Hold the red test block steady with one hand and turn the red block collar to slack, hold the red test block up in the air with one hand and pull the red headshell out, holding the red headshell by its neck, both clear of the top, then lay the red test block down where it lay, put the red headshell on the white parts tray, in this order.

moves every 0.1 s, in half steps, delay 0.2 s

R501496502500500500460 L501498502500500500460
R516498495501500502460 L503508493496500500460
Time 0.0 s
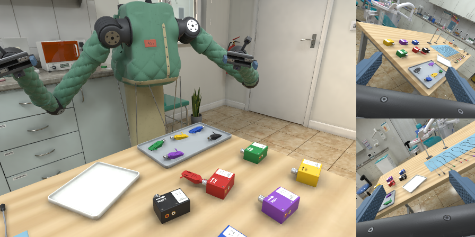C521 R373521417554507416418527449110e315593559 L561529471482507402403481516110e622577627

R540502484506498506460 L504526481491498501460
R567504471510496508460 L508546464486498500473
R587508461512496511460 L509558451479498501500
R595510455513494513460e480460399 L510564441477502501500
R596508457516494514469e478452393 L508562438478506500500
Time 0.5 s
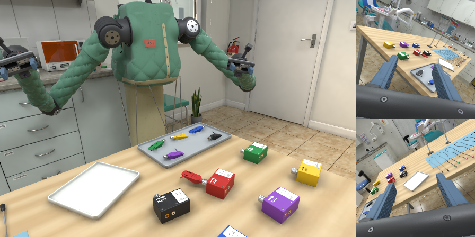C521 R386523410555515418418526449049e313590546 L562538463483497401403482517060e614587626

R596508457516494514500e484446387 L507558434480510499500
R594510458516496514500e490444385 L507552434483514499500
R596510457516496514500e495436382 L504546428487520499500
R594510458516494514500 L502540422489524498500
R589510461516494514500 L502530425492526495500
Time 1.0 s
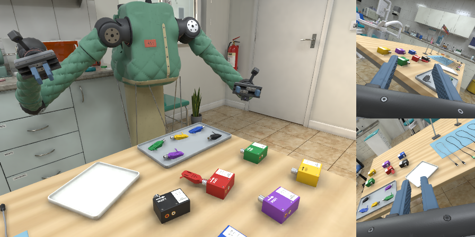C521 R412527398556534424417523449018e309576517 L564554444472481406406487531060e612589615

R584510465513494513500 L499524432496526493500e556416409
R578508466512494511500e509420399 L499514436498526494500e542424411
R568506473512494511500e514430410 L493510445503526493500e531432416
R562504474512496511500e523440418 L494504449505524492500e525434420
R562508474513496509500e541468424 L493504452505520492500
